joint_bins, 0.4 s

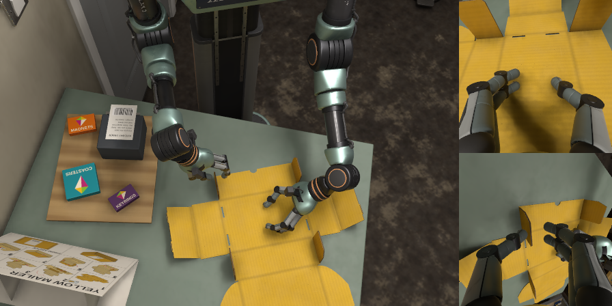R joints -16 -4 110 21 -94 -89, 330 -121 96, 1 42 -91, 0 91 42, 26, tips 0 -22 146, 12 21 147, -12 21 147. L joints 11 -6 57 45 -71 -22, 448 9 22, 4 -74 -67, -99 5 -12, 50, tips 0 34 145, 12 -33 146, -12 -33 146. Torso joints 882. Base. Camera 843 -203 1278, -43 10 -90, 20 98 1

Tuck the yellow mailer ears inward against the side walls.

129 128 126 128 128 128 53 128 128 128 128 128 128 128 128 128 128 128 128 128 128 128 101 128 128 128 128 128 128 128 128 128 128 128 128 128
